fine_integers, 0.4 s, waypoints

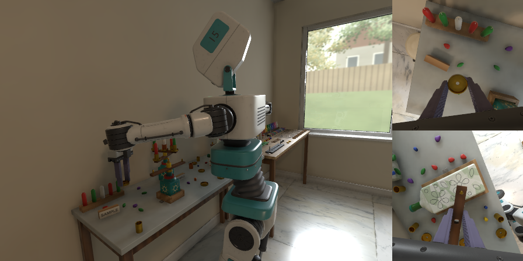R 314 -545 179, 0 -1 -100, -71 70 -1, 23. L 535 229 141, 0 0 -100, 21 -98 0, 47. Base. Camera -227 881 528, 47 -87 -16, -88 -47 -4
31434,-54543,17896,12130,-28953,165,2312,53491,22900,14099,31210,3329,3,4733,0,0,0

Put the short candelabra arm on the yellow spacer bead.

33717,-42029,20424,18239,-25597,-44,31,53500,22894,14104,31207,3329,11,3734,-1,-1,-2
